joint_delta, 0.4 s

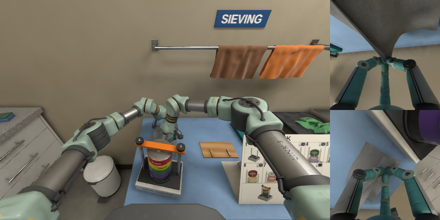R joints 91 11 -107 71 -94 81 119, 545 0 886, -13 20 -97, -2 98 20, 1, tips 0 -10 144, 6 4 143, -7 5 143. L joints 74 10 -77 51 -117 51 116, 745 -17 901, 49 -49 -72, 11 86 -51, 0, tips 0 10 145, 5 -4 145, -5 -3 144. Torso joints 372. Base. Head 0 36. Camera 116 0 1422, 81 0 -59, 0 -100 0

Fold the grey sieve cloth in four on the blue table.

R475510486494488483492499t500510495i488493492m513492492 L462454527420539453438500t500490495i487508491m512507493 B500500500 E500499
